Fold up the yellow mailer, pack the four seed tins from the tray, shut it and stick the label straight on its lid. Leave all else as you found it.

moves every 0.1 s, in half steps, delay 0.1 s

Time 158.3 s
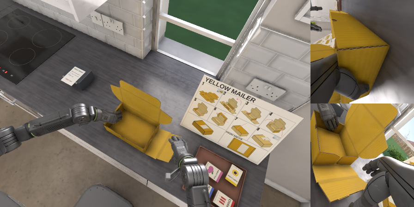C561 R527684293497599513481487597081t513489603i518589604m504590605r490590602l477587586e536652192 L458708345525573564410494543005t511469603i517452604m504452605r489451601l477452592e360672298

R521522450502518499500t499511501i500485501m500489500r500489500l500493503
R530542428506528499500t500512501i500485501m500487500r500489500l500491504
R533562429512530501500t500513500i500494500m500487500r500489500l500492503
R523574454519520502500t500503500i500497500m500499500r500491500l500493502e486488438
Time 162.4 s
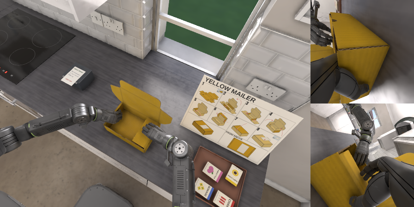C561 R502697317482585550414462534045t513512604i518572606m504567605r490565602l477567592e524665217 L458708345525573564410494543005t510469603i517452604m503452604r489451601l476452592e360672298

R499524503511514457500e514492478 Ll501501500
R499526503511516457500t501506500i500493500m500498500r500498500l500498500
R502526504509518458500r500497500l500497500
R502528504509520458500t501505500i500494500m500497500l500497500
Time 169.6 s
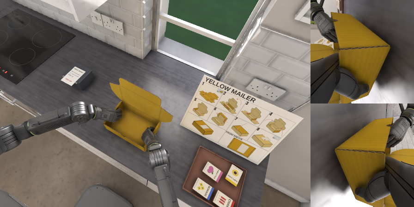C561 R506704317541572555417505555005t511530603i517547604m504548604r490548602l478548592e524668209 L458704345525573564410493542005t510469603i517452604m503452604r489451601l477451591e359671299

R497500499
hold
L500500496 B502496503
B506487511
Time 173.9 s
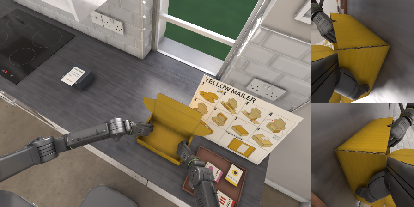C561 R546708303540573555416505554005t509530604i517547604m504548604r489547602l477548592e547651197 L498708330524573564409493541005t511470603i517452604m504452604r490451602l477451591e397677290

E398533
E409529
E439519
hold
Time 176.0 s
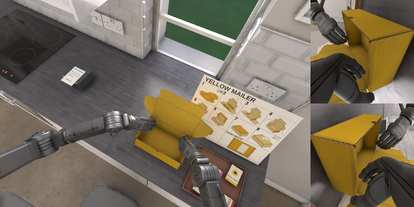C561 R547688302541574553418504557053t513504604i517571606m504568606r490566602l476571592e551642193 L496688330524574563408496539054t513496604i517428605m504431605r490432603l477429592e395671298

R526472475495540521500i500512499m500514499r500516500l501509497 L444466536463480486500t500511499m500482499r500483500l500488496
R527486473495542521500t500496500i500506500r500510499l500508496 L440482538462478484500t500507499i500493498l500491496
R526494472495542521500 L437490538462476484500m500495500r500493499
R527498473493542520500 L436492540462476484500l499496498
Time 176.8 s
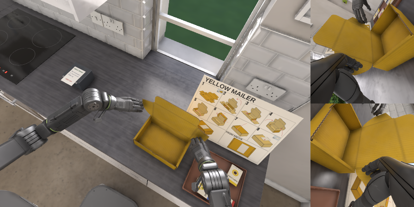C561 R557684292540587527454494589080t513493604i517585605m504585605r490586602l477583588e551637187 L477681342525591531403524510081t513510603i518413605m504411605r490410602l476412585e382671299

R529498474495542521500 L436494540460476483500
R527498473495542521500 L436494540462478484500
R529498474495544521500 L438494537463478486500
R527500473493544520500 L455494527473484490500
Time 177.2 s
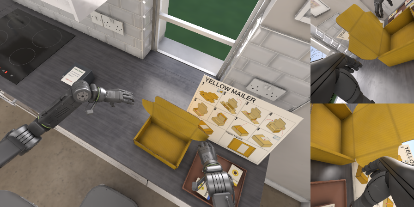C561 R562685288534593515478493597080t513493604i517585605m504585605r490586602l477583588e551636185 L467681349531594513406533490081t513510603i518412605m504411605r490410602l476412585e376671298

R529498474494544518500 L475496514
R526498475495544516500
R528498476495544516500
R525500476497544515500
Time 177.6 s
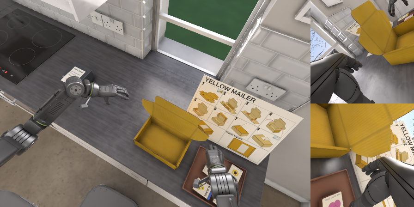C561 R567685283526596503505495600080t513493604i517585605m504585605r490586602l477583588e551635184 L463680351534594506408534482081t513510603i518412605m504411605r490410602l476412585e375671298

R524500478495544514500
R521498481497546510500
R520496483497546508500
R516500485499548504500
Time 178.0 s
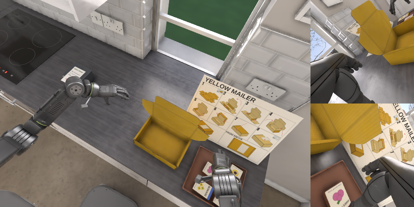C561 R571685280518598496531499595080t513493604i517585605m504585605r490586602l477583588e551636184 L463680351534594507408534482081t513510603i518412605m504411605r490410602l476412585e375671298

R514506488499546502500
R510532490500540500500
R508558493501532498500
R504556495501520498500
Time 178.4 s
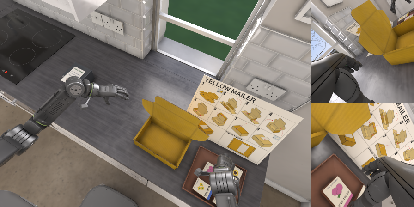C561 R573688277514599491555500584080t513493604i517585605m504585605r490586602l477583588e550641186 L463680351534594507408534482081t513510603i518412605m504411605r490410602l476412585e375671298

R500534497
hold
hold
hold
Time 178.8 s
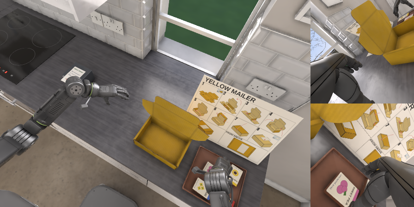C561 R574694277514599490560499580080t513493604i517585605m504585605r490586602l477583588e549644187 L463680351534594507408534482081t513510603i518412605m504411605r490410602l476412585e375671298

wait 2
L496500499
R498496499
L494498498
L496498499
hold
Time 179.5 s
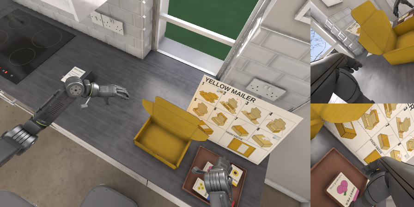C561 R574694277514599490560499580080t513493604i517585605m504585605r490586602l477583588e549644187 L462680351534594507408534482081t513510603i518412605m504411605r490410602l476412585e375671298

hold
hold
hold
R497534500499502502500t500503500i500499500m500496500r500496500l500497502
R497566500497502500500t500509500i500494500m500491500r500491500l500492503
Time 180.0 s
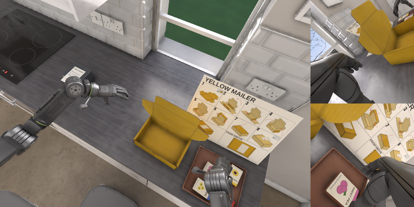C561 R574695277514599490560499580078t513494604i517585606m504585605r490585602l477582589e549644187 L462680351534594507408534482081t513510603i518412605m504411605r490410602l476412585e375671298

R497580500t500512500i500490500m500487500r500487500l500489503
R497570500t500511500i500490500m500487501r499487500l500491502
R497548500t500510500i500490500m500495501r499494500
R497530498t500505500i500496500m500495500r500495500l500498500
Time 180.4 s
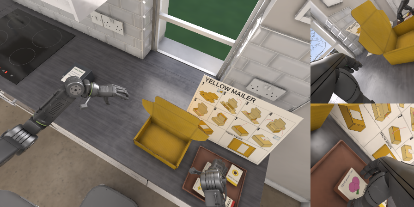C561 R574707278514598489560500580054t513506605i517573606m504572606r489570602l477571592e546650189 L462680351534594507408534482081t513510603i518412605m504411605r490410602l476412585e375671298

Rt499500500i500497500m500499500
Rt501512499i500497500m500496499r500498500l500499500
Rt502526497i500490500m500494499r500497500
Rt503536492i500485498m500491498r500495500
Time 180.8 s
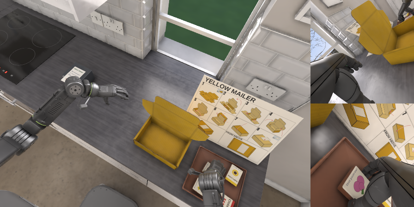C561 R574709278514598489560500580051t513507604i517571606m504571605r489571602l477570592e545651189 L462680351534594507408534482081t513510603i518412605m504411605r490410602l476412585e375671298

hold
Ri500483498m500489498l500498500
R500488500
R498472499t502532492i500484498
R500434500t501529494i500485499m500490499
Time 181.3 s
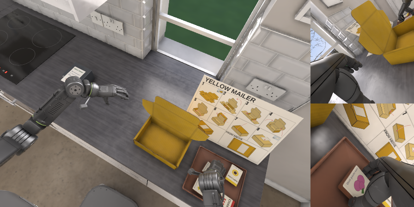C561 R574708278514598489560500580050t514509605i517572606m503571605r489571602l477568592e546651189 L462680351534594507408534482081t513510603i518412605m504411605r490410602l476412585e375671298

R498398499500498500500t500525495i500487499m500491499r501495500 L497498498
R494382501500490500500t499522496i500489499m500492499r501496500
R489386502500478500500t499520497i500490499
R486416505500466500500t498519497m500493499
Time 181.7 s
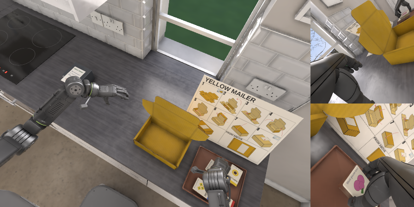C561 R574693278514598490558500582051t514508605i517572605m503571605r489571602l477568592e549643187 L462680351534594507408534482081t513510603i518412605m504411605r490410602l476412585e375671298

R485448507500460500500t498518498i500491500r500497500
R480476510500456500500
R475492514502454501500t499521497i500490500m501493499
R467498518502452501500t500527495i500488499m501491499r500496500
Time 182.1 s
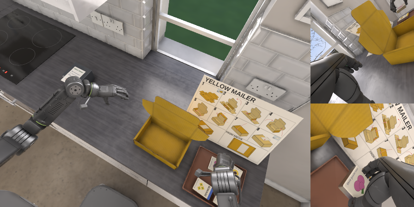C561 R571684279517598493537500593051t513508605i517571606m503571605r489571602l477568592e551637185 L462680351534594507408534482081t513510603i518412605m504411605r490410602l476412585e375671298

R461498523502454501500t501530493i500485498m501490498r501495499
R450498530500454500500t501532493m500490498
R441500536500454500500t501531493
R435500541500452500500t501529494i500486499r500495500
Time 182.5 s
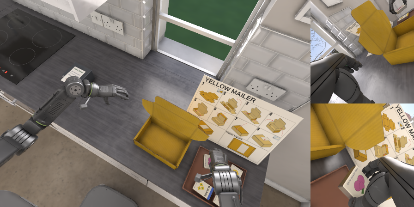C561 R565684284517598498511500599050t513508605i518571605m504571605r490571602l477568592e551639188 L462680351534594507408534482081t513510603i518412605m504411605r490410602l476412585e375671298

R430500545500454500500t501526495i500487499m500491499
R426500547500454500500t500524496i500489499m500492499
R423500547500454500500t500522497i500490500m500493499r500496500
R422498549502452501500t500520497
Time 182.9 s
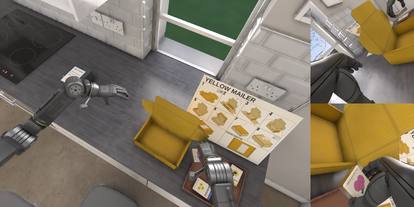C561 R553685292518598502483501599051t513508605i518571605m504571606r489571602l477568592e550644195 L462680351534594507408534482081t513510603i518412605m504411605r490410602l476412585e375671298

R423498550502452501500i500491499
R423498550502454501500t500521497i500490499
R424500549500454500500t500525496i500488499m500491499
R424498549500454500500t500526495i500487499
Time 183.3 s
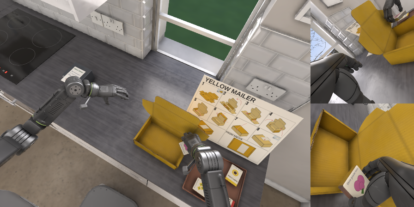C561 R541685301516598507457500590051t513508605i518572605m504571606r489571602l477568592e548649205 L462680351534594507408534482081t513510603i518412605m504411605r490410602l476412585e374671298

R423498547500454500500
R422500549500454500500i500488499
R423500550500454500500
R423500550500452500500t500524496
